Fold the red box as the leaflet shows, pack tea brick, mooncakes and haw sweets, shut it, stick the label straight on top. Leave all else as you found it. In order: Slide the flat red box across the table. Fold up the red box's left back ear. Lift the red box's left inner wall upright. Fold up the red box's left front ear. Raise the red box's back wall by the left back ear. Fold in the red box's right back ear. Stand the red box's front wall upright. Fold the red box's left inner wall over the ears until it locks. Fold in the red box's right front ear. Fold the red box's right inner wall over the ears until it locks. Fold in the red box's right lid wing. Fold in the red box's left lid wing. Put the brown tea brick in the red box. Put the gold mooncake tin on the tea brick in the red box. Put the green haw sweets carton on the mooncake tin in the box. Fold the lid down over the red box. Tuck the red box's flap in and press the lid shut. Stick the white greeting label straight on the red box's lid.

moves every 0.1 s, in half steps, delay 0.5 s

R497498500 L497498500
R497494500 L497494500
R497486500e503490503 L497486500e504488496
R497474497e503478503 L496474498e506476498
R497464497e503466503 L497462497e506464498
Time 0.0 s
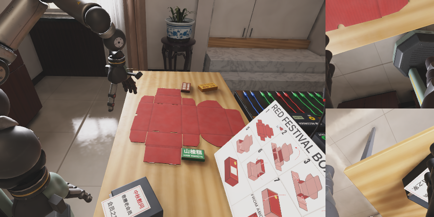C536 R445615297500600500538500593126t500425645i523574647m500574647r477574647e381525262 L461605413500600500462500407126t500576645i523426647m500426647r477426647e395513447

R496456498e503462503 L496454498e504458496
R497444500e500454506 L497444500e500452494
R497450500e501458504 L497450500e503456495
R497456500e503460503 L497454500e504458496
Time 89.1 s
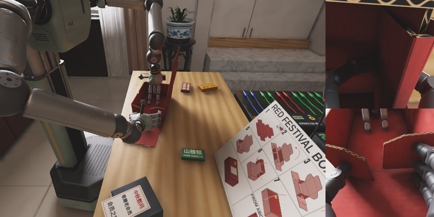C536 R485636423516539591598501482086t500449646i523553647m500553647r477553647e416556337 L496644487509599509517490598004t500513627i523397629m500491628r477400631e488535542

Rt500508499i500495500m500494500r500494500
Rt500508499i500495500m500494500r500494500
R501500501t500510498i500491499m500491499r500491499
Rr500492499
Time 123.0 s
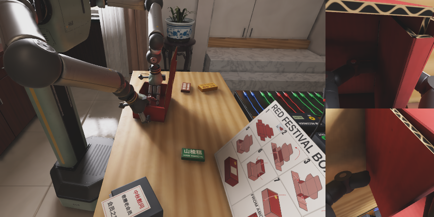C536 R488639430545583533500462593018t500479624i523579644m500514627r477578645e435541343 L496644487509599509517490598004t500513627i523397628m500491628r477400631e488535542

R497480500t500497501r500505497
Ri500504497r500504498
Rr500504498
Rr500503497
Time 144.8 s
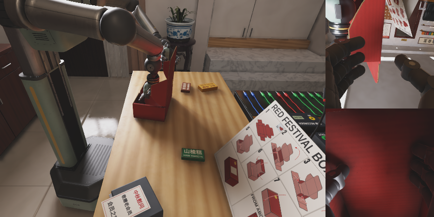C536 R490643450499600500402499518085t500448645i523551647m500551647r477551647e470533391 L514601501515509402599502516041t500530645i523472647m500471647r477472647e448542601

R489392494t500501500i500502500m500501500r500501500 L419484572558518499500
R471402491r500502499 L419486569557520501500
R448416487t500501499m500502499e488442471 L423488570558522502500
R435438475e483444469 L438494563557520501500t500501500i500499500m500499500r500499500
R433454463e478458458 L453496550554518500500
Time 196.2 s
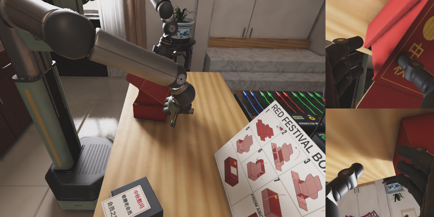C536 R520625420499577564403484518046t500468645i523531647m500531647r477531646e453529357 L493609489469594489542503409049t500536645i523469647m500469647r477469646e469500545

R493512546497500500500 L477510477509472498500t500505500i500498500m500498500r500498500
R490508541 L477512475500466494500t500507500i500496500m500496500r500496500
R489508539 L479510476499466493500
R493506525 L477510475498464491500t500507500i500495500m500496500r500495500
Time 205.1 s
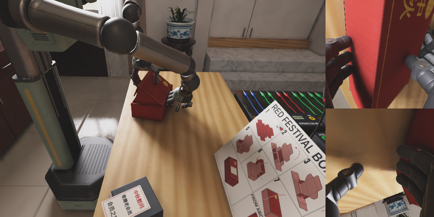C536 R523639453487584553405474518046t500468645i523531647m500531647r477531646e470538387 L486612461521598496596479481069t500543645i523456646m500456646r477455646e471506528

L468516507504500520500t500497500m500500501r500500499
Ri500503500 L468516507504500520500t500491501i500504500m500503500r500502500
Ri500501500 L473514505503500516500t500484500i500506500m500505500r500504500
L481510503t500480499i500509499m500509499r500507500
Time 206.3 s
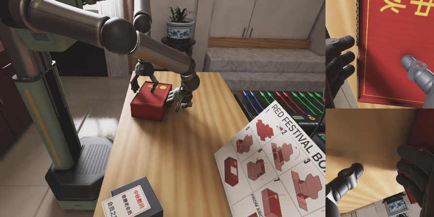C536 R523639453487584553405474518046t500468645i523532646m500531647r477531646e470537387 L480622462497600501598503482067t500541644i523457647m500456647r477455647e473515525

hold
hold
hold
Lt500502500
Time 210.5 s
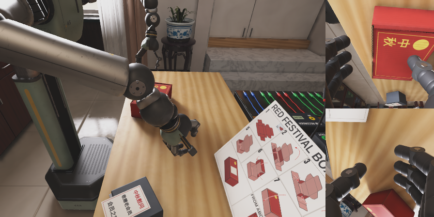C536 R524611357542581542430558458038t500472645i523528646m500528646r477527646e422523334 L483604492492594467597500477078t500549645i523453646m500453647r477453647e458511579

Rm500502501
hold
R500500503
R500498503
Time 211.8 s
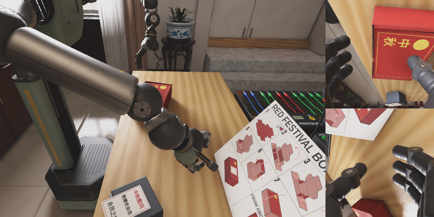C536 R532612348547577544444564447036t500473645i523526646m500526647r477526647e427525337 L483604492492594467597500477078t500549645i523453646m500453647r477453647e458511579

B455495446
B466496459
B481498475
hold
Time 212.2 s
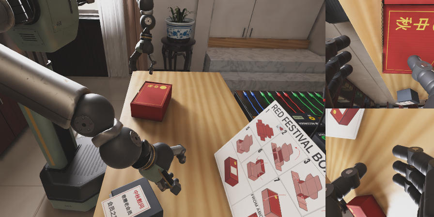C536 R506612330551577538439564453036t500472645i523526646m500526647r477526647e405524331 L473604479488594468594501467078t500549645i523453646m500453647r477453647e457511571

hold
hold
hold
hold
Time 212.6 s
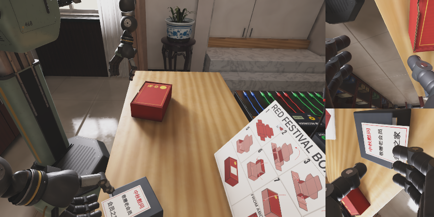C536 R464612309557576531433565463036t500472645i523526646m500526647r477526647e364525325 L453603461484594470588500453078t500549645i523453646m500453647r477453647e452511553

hold
hold
hold
hold
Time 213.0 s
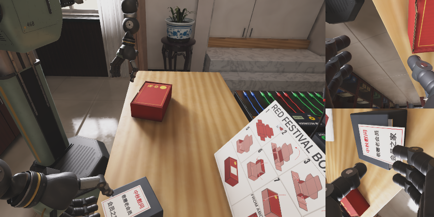C536 R465613309556577531432564463036t500472645i523526646m500526647r477526647e361525325 L455604461483594470588501453078t500549645i523453646m500453647r477453647e452511552

hold
R490496495
R485496492500502500500
R490498495
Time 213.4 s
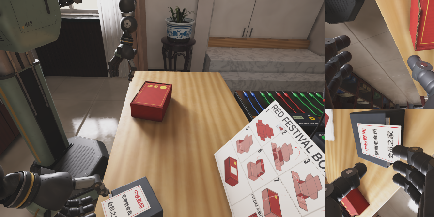C536 R463612309556577530433564463036t500472645i523526646m500526647r477526647e360525325 L454603461484594470588500453078t500549645i523453646m500453647r477453647e452511552

R497498500
hold
hold
hold
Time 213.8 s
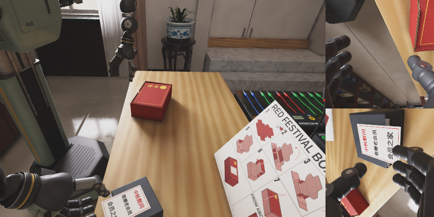C536 R463612308556577530432564464036t500472645i523526646m500526647r477526647e360525325 L454604461484594470588500453078t500549645i523453646m500453647r477453647e452511552

hold
R497496503
R494496502
hold
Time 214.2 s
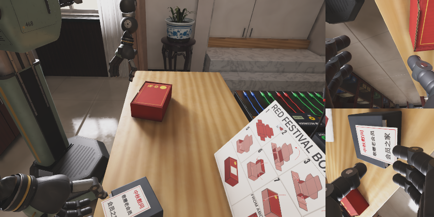C536 R462612307557577530432564464036t500472645i523526646m500526647r477526647e359525325 L454604461484594470588500453078t500549645i523453646m500453647r477453647e452511552

hold
R500496503
hold
R501510504
R505532506
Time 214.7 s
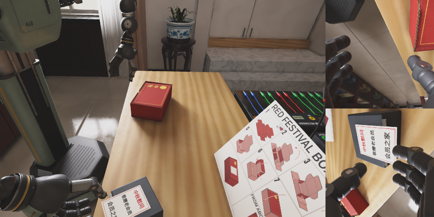C536 R462612307557577530432564464036t500472645i523526646m500526647r477526647e359525325 L454604461484594470588500453078t500549645i523453646m500453647r477453647e452511552

R508548506
R509552508
R511550509
R512540511
R513528512t500501500i500499500m500499500r500499500
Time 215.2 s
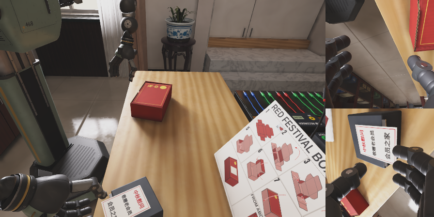C536 R462613308556577530432564464036t500472645i523526646m500526647r477526647e359525325 L454604461484594470588500453078t500549645i523453646m500453647r477453647e452511552

R516510512
R518500514i500501500
R520496514t500504499i500499500m500498499r500498499
R515494511t500501500m500499500r500498500
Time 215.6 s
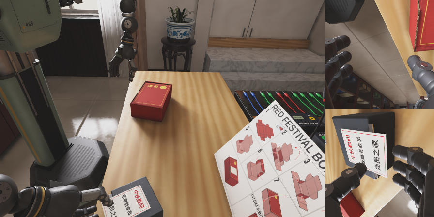C536 R465624309556577530432564464036t500472645i523526646m500526647r477526647e365531326 L454604461484594470588500453078t500549645i523453646m500453647r477453647e452511552

R505492506i500500501m500500501r500499500
R500490503t500503500i500499500m500499500r500499500
R496490501t500501500m500499500r500499500
R496488501t500504500i500496500m500495500r500495500
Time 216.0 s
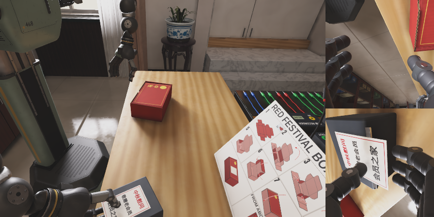C536 R468628311557577530432564464034t500473645i523525646m500525647r477525647e369533328 L454604461484594470588500453078t500549645i523453646m500453647r477453647e452511552

R497488503t500504500i500495500m500495500
R499488501t500504500m500495500r500495500
R499488501t500504500i500495500m500495500r500495500
R496490501t500504500i500495500m500495500r500495500
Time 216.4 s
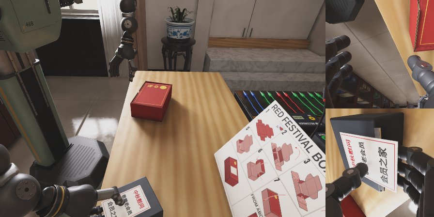C536 R471628312556577530432564464032t500475645i523525647m500525647r477524647e370533328 L454604461484594470588500453078t500549645i523453646m500453647r477453647e452511552

Rt500504500i500495500m500495500r500495500
Rt500504500i500495500m500495500r500495500
Rt500504500i500495500m500495500r500495500
Rt500504500i500495500m500495500r500495500
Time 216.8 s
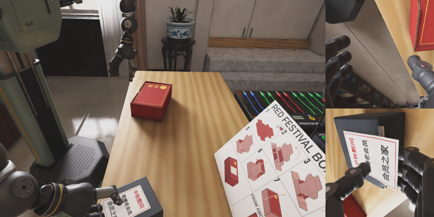C536 R470626312557577530432564464024t500479645i523521646m500520647r477519647e369532328 L454604461484594470588500453078t500549645i523453646m500453647r477453647e452511552

Rt500504500i500495500m500494500r500495500
Rt500504500i500495500m500494500r500498500
Rt500504500i500495500m500497500r500500499
Rt500504500i500495500m500500499
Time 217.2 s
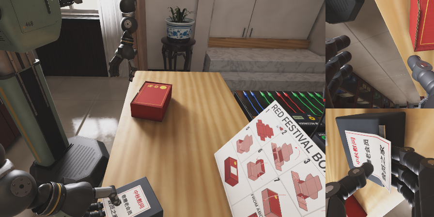C536 R470625312556577530432564464014t500483645i523515647m500514647r477514647e369531327 L454604461484594470588500453078t500549645i523453646m500453647r477453647e452511552

Rt500504500i500496500r500501500
Rt500504500i500497500
Rt500504501
Rt500502499i500498499m500497499r500499500
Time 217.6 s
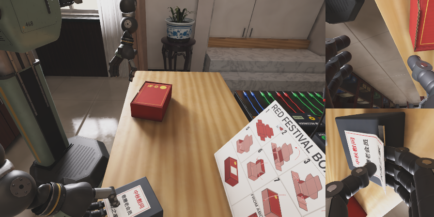C536 R470625311556577530432564464005t500487645i523510647m500509647r477509647e369531327 L454604461484594470588500453078t500549645i523453646m500453647r477453647e452511552

Rt500503498m500495499r500498499
Rt500503497i500497498
Rt500504498i500496498m500494498r500497499
Ri500496499m500495499
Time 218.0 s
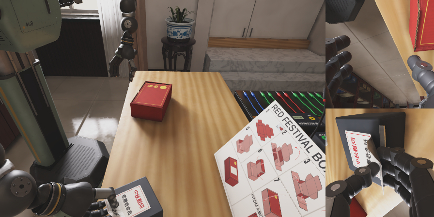C536 R470625312556577530432564464002t500491645i523505647m500511647r477510646e369531327 L454604461484594470588500453078t500549645i523453646m500453647r477453647e452511552

hold
hold
Rm500495498
R500498503
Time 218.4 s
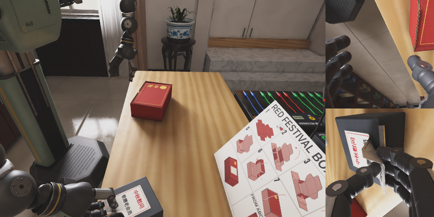C536 R470625311556577530432564464000t500493644i523505647m500510647r477509646e369531327 L454604461484594470588500453078t500549645i523453646m500453647r477453647e452511552

R500494503 L505500506
R497480503 L535500528502496496500
R494466500 L567502548503492492500
R496452501t500504498r500499500 L581502559503490492500
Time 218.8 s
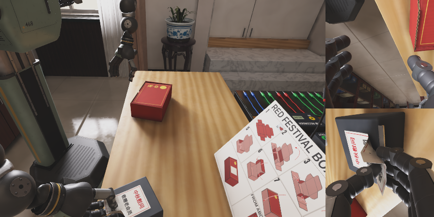C536 R470625311556577530432564464000t500493644i523505647m500509647r477507645e369531327 L454604461484594470588500453078t500549645i523453646m500453647r477453647e452511552

R502440506t500505498 L583504560503490492500
R505432506t500506497m500495498 L583504560503490492500
R507428507t500507497i500498499r500498499 L582504556503488492500
R509418508m500494498 L583504557505488490500e497494505
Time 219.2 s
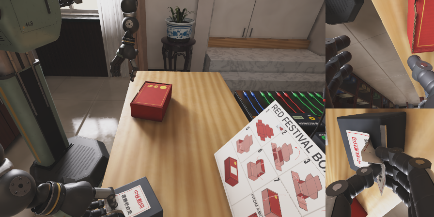C536 R470623312557577530432564464000t500494644i523503647m500508647r477506645e368531327 L457604463485594471589500454078t500549645i523453646m500453647r477453647e452511553

R508418509 L583504560505490490500
R502446506 L583502557504490489500
Rm500493497 L583504557504490489500
L583504557505490490500
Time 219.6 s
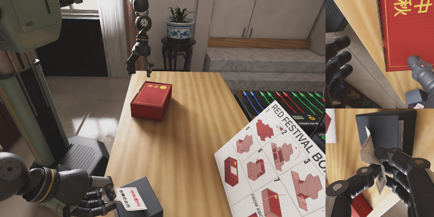C536 R470612312557577530432564464000t500494644i523502646m500508647r477506645e365525326 L476605476493596472592495460078t500549645i523453646m500453647r477453647e449511559

L582504556503490492500
L583504557503488492500
L577504554505490490500
R498496504 L546500534
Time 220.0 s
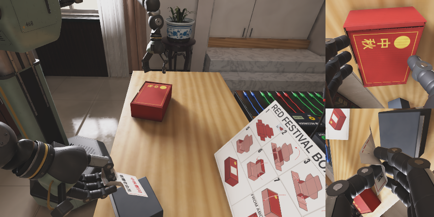C536 R472596313557577530432564464000t500495643i523502646m500509647r477504645e363519326 L495606488501597475594490468078t500549645i523453646m500453647r477453647e449510560

L513498512500498497500
L499498501
hold
R499498508500502500500
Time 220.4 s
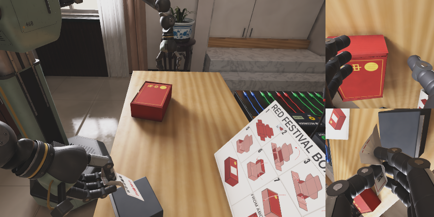C536 R472597313556577530432564464000t500495643i523502646m500509647r477504645e364519326 L514607500509597478596485475078t500549645i523453646m500453647r477453647e450512558

R501498547500508500500
R504498590500512497500
R505496611500514497500e472502493
R503498612500516497500e487498498
